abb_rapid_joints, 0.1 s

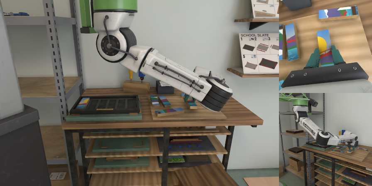R joints 72 64 -92 90 -105 55 -20, 873 -96 908, 47 33 -82, 58 -82 0, 41. Torso joints 470. Base. Camera -200 -433 1335, 79 51 -34, 54 -84 0
MoveAbsJ [72.3,63.6,-92.0,90.3,-104.9,55.0,-20.3], vmax, fine, tool0;
g_MoveTo 40.7;
Set_torso [470.5];
Set_base [0.0,0.0,0.0];

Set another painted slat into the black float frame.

MoveAbsJ [72.5,66.6,-90.7,96.1,-105.1,57.6,-14.3], vmax, fine, tool0;
g_MoveTo 30.8;
Set_base [0.3,-0.1,0.0];
